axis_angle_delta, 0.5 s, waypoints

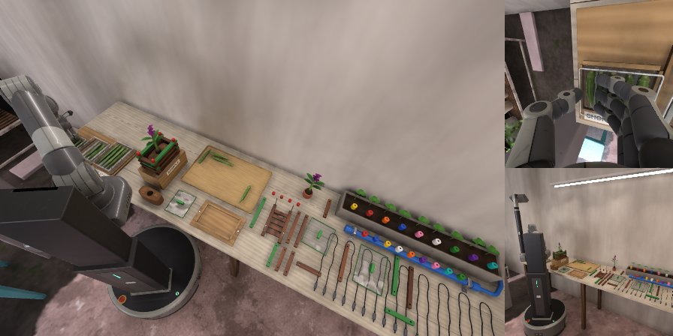R 645 441 62, 16 24 -96, -53 -80 -29, 21, tips 0 -24 176, 30 21 178, 0 21 178, -30 21 178. Base. Camera -421 -517 1139, 57 -11 -81, -10 -99 6

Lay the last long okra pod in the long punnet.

position: 0.7 -2.8 3.0; rotation: -0.18 0.10 0.98 2.5; gripper: 3.1; thumb: 0.0 -0.4 0.0; index: 0.0 0.5 0.0; middle: 0.0 0.5 0.0; ring: 0.0 0.5 0.0
base: 0.0 0.0 0.0
